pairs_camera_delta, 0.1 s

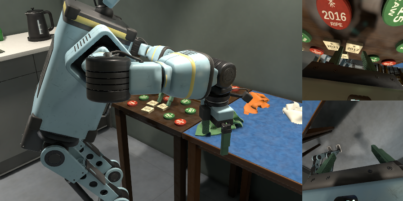R 185 115 893, 4 91 42, 27 39 -88, 110. L 64 7 1531, -37 93 5, 66 30 -69, 56. Base. Camera 1442, -4 -91 -42

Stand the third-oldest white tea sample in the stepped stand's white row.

R: position x=+0 y=+0 z=+0 | L: position x=+0 y=+10 z=+4 rotation rx=+0.1 ry=+0.0 rz=-0.1 | base forward=+0 left=+0 turn_left=+0.0
